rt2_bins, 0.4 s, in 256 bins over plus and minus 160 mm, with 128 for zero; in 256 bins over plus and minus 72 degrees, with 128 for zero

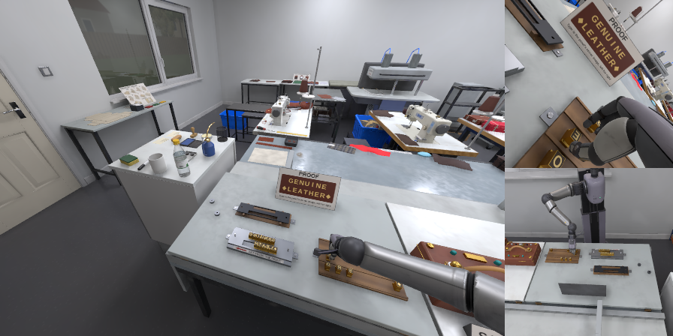R 499 -290 46, 0 0 -100, 95 -31 0, 14, tips 13 21 105, 12 60 106, 5 36 62, -8 34 55. Base. Camera 139 -3 671, 82 0 -57, 0 -100 0

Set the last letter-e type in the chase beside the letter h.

0 129 128 124 128 128 128 243 128 132 128 129 121 128 128 128 128 128 128 128 128 128 128
